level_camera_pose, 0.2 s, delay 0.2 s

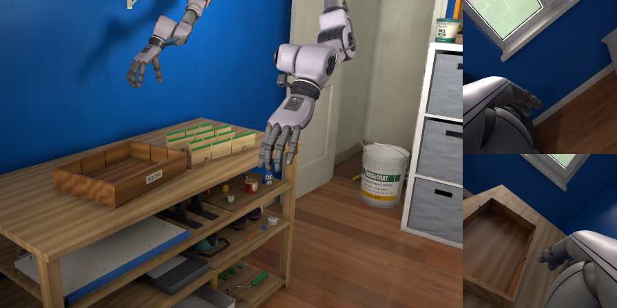R -303 329 1722, 0 100 0, -62 0 -79, 96, tips 15 -12 123, 26 105 124, 5 106 125, -16 106 122, -40 102 103. L 115 341 957, 0 100 0, 62 0 79, 96, tips 15 12 123, 26 -105 124, 5 -106 125, -16 -106 122, -40 -102 103. Base. Camera 1377, 1 33 94, 100 -2 0
R424582680500600500438500421096t500500500i500500500m500500500r500500500l500500500 L529585489500600500562500579096t500500500i500500500m500500500r500500500l500500500 B500500500

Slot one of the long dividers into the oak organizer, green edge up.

R425582681 L528588494500600499558501581092t500493501i499507501m500507500r501507500l501505503
